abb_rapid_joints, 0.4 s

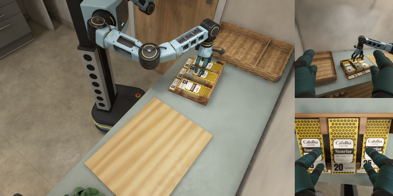R joints 79 23 -68 69 -110 100 -31, 586 -139 940, 8 -2 -100, -29 -96 0, 86, tips 19 -51 131, 19 51 131, -19 51 131, -19 -51 131. L joints 18 32 53 144 -80 91 -88, 355 274 1227, 75 -66 -7, -65 -75 5, 112, tips 19 66 131, 19 -66 131, -19 -66 131, -19 66 131. Torso joints 657. Base. Camera 471 -986 1687, -13 60 -79, 98 22 0
T_ROB_R: MoveAbsJ [78.8,22.8,-68.2,69.5,-110.2,99.8,-31.2], vmax, fine, tool0;
T_ROB_R: g_MoveTo 85.6;
T_ROB_R: Set_thumb [18.6,-50.8,131.0];
T_ROB_R: Set_index [18.6,50.9,131.4];
T_ROB_R: Set_middle [-18.6,51.0,131.3];
T_ROB_R: Set_ring [-18.6,-50.9,131.1];
T_ROB_L: MoveAbsJ [18.4,31.5,52.6,143.5,-80.2,91.2,-88.2], vmax, fine, tool0;
T_ROB_L: g_MoveTo 111.7;
T_ROB_L: Set_thumb [18.6,66.1,131.0];
T_ROB_L: Set_index [18.6,-66.2,131.0];
T_ROB_L: Set_middle [-18.6,-66.2,131.0];
T_ROB_L: Set_ring [-18.6,66.2,131.0];
Set_torso [656.9];
Set_base [0.0,0.0,0.0];

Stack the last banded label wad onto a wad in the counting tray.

T_ROB_R: MoveAbsJ [79.4,33.2,-70.0,97.0,-119.9,99.4,-17.0], vmax, fine, tool0;
T_ROB_R: g_MoveTo 86.1;
T_ROB_R: Set_thumb [18.6,-51.0,131.0];
T_ROB_R: Set_index [18.6,51.0,130.9];
T_ROB_R: Set_middle [-18.6,51.3,131.3];
T_ROB_R: Set_ring [-18.6,-51.3,131.1];
Set_base [-0.1,0.0,0.0];
